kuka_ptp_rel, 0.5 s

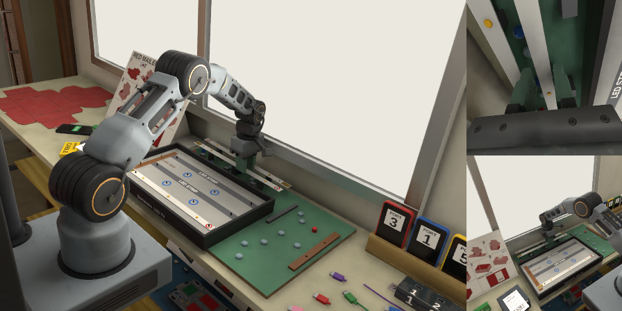R joints -11 51 74 0 54 101, 612 104 64, 0 0 -100, -100 1 0, 26. Torso joints 538. Base. Camera -227 -667 698, 63 62 -47, 72 -69 6

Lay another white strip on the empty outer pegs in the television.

PTP_REL {A1 0.12, A2 0.31, A3 0.00, A4 0.02, A5 -0.29, A6 -0.12}
GRIP(0.0)
